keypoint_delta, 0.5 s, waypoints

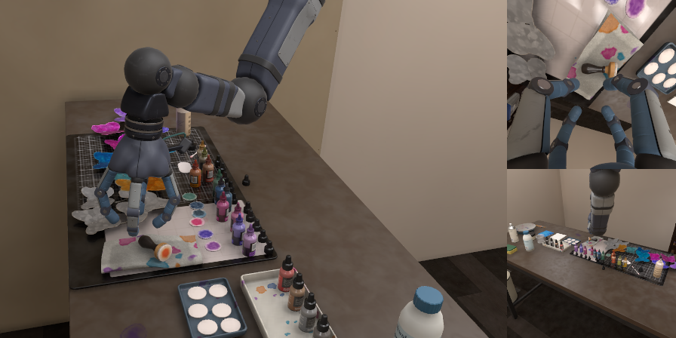R -164 497 725, -8 99 -12, 7 -11 -99, 54, tips 0 -35 146, 35 0 146, 0 35 147, -36 0 146. Base. Camera 1489, 3 47 88, 100 -7 0

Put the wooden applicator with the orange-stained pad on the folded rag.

R469481459520495531520511521t500500500i500500500m500500500r500500500 B500500500
